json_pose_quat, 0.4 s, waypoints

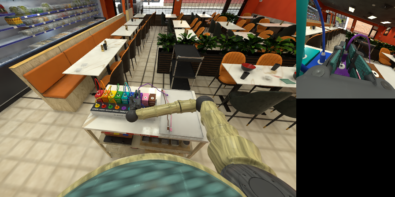R 771 -55 1091, 96 -29 -1, -30 -96 0, 14. Base. Head -11 46. Camera 129 -16 1686, 68 -14 -72, -19 -98 0
{"arm": {"position": [0.771, -0.055, 1.091], "rotation": [0.103, 0.703, -0.108, 0.695], "gripper": 0.014}, "base": [0.000, 0.000, 0.000], "head": [-0.196, 0.801]}

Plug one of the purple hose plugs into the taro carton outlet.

{"arm": {"position": [0.771, -0.056, 1.078], "rotation": [0.104, 0.702, -0.108, 0.696], "gripper": 0.000}, "base": [0.000, 0.000, -0.001]}
